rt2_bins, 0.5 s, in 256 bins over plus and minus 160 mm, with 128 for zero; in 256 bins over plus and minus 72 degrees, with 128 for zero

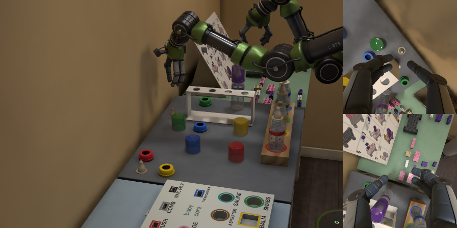R 543 -198 233, 16 -38 -91, -92 -38 0, 50, tips 0 -34 146, 12 33 147, -12 33 147. L 798 73 154, 8 9 -99, 69 -72 0, 31, tips 0 24 145, 12 -23 146, -12 -23 146. Base. Camera 280 1614 831, 29 -85 -45, -95 -30 -5

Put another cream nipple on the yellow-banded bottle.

0 128 128 128 128 128 128 154 128 128 128 128 128 128 128 128 128 130 127 80 128 128 128 193 128 128 128 128 128 128 128 128 128 128 128 128
